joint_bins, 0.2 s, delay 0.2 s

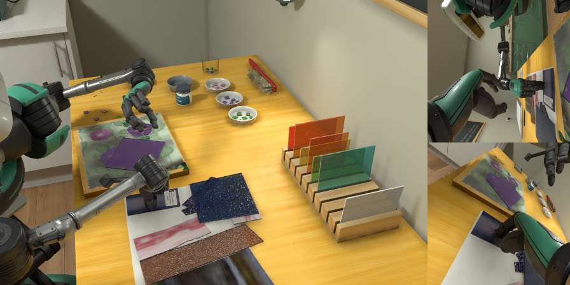R joints 106 -14 -87 62 -63 69 121, 417 263 17, -2 3 -100, -62 78 3, 0, tips 15 43 123, 24 50 125, 5 49 125, -10 43 56, -22 42 51. L joints 136 141 -96 124 157 -79 -121, 338 383 173, 81 -37 -46, 17 90 -41, 34, tips 15 -23 124, 24 -71 125, 6 -71 125, -10 -40 66, -21 -39 59. Torso joints 90. Camera 1001 -409 816, -41 71 -57, 87 49 -2

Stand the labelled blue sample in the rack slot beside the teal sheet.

130 127 128 129 127 128 130 242 128 118 126 127 138 126 128 134 128 128 128 131 128 128 127 128 128 128 128 128 128 128 90 128 128 128 128 128 128 128 128 128 128 128 128 128 128 128 128
